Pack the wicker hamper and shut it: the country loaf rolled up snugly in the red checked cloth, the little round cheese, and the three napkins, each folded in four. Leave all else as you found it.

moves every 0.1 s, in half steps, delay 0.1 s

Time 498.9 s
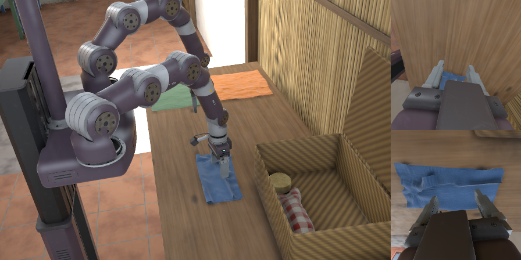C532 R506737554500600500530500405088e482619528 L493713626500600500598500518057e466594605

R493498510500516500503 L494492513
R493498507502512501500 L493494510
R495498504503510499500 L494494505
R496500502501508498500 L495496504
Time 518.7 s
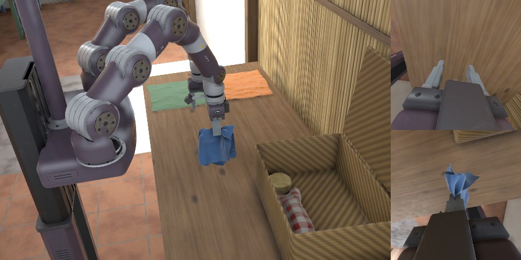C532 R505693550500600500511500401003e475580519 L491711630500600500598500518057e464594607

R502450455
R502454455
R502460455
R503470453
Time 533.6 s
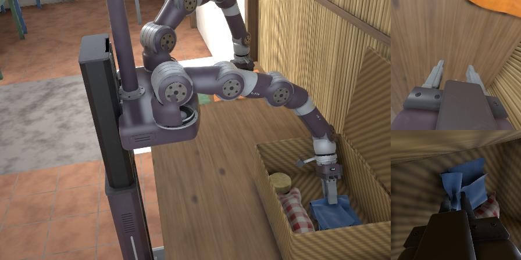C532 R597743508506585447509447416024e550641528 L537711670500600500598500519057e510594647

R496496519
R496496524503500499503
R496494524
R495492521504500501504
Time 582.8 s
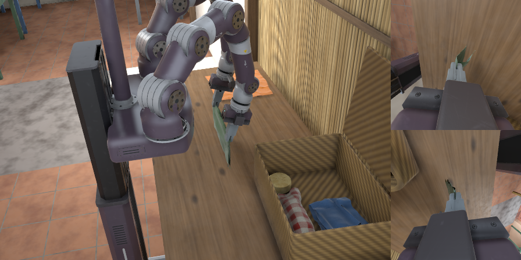C532 R515708560469595496406469486003e516589544 L505707624469595495594531514003e509585618

R496502499 L496502499
R493508503 L491506503
R489514509500498500500 L486514510500498500500
R486520513 L482520512
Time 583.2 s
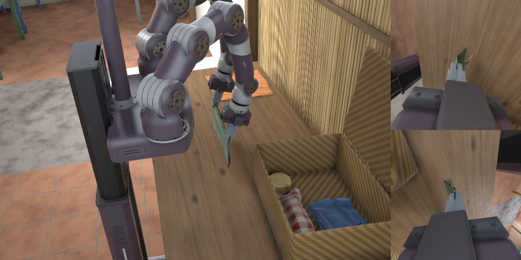C532 R514710561469595495406469485003e515590545 L504709625469595495594531515003e508587620

R485524514500498500500 L482522512500498500500
R486524513 L482522512
R490524508 L487524508
R493522503 L492522504503498499500
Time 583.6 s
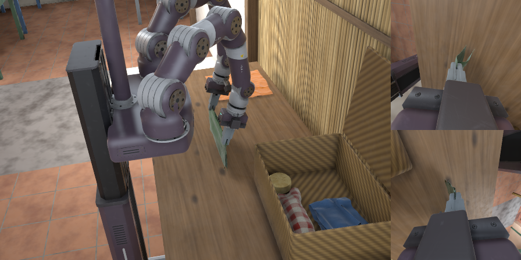C532 R512715564469595495406469484003e514594548 L501714628469595494594531515003e508590623

R504520501501498498500 L502518501
R514518500 L512518501
R520518502500500500500 L522516500
R527516504 L528516502
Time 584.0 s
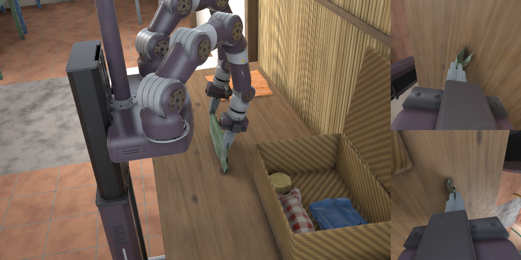C532 R514720565469595495406469484003e516600549 L503719628469595495594531517003e510596624

R529516503 L528516505
R528518502 L527518504
R523518502 L525518503
R522518500 L523518502
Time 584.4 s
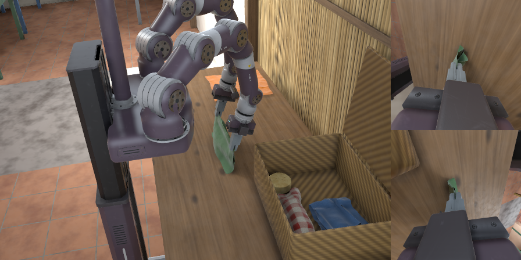C532 R520724566469595494406469484003e519604549 L509723630469595495594531517003e513600624

R523518502501500498500 L520518502
R523518502 L520518502
R520518502 L523518502499500497500
R520518502501500498500 L523518502
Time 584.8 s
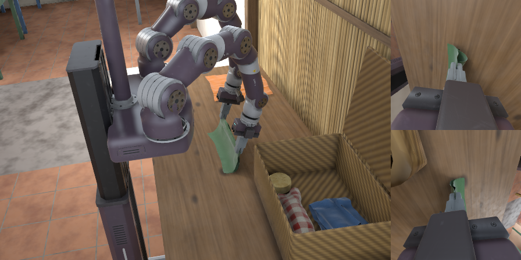C532 R525729567469595495406469484003e522611548 L514728631470595495594531517003e516606624

R522518500 L520518502
R523518502499500497500 L520518502501500498500
R522520503 L520518502
R520520502 L522518503
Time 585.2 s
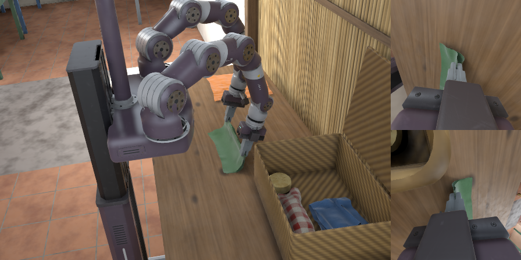C532 R530733568470595495406470484003e524615548 L519732631470595495594530517003e517610623

R522520500502500497500 L522518503501500498500
R523520502 L522518500
R522520500 L523518502501500496500
R520518502 L522520503
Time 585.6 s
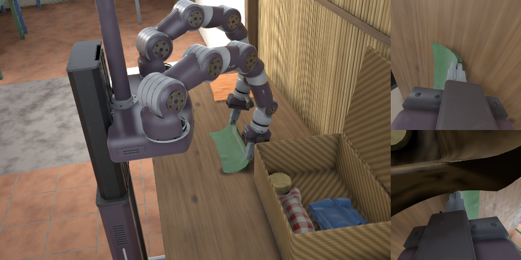C532 R535738569471596495406471484003e526623546 L525737632471596495594529517003e519616623

R522518503499500497500 L520520502
R522518503 L520518502
R523516502 L522516503501500498500
R523516502502500497500 L522514503
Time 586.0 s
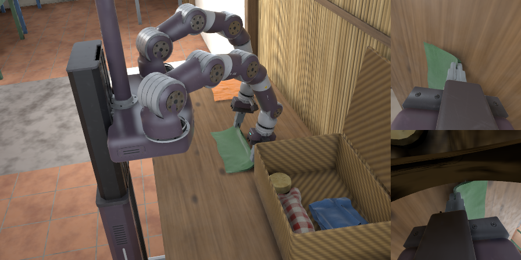C532 R540742570472596495405472484003e527628546 L529741633472596495594528517003e520621622

R523514502 L523514502501502496500
R522514500 L523514502
R519512501499500497500 L520510502
R514508500 L512506501501500498500
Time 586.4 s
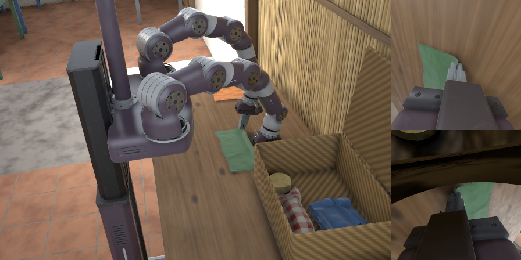C532 R545745571473596496405473484003e528635544 L534744634474596495595527516003e522626622

L506502499
R501498498501500498500
R497498498
hold
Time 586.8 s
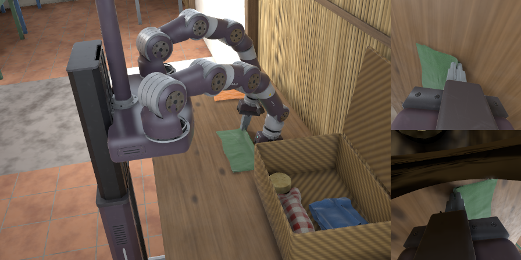C532 R547746571474597495405474483003e528637544 L536745634474597496595526516003e522628621

L498498499
hold
R499498497500500500504 L498498499500498500504
hold
R498498499500500500509 L498496499500500500509
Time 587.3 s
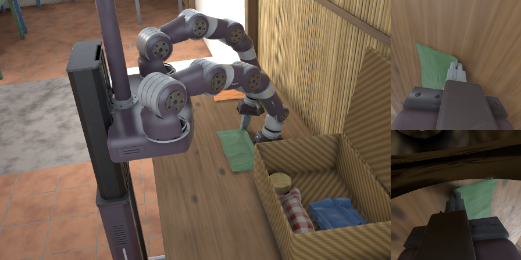C532 R547746571474597495405474484004e528637544 L536745634474597495595526517004e522628622

hold
hold
R498496496
R498496496500500500509 L499496497500500500509
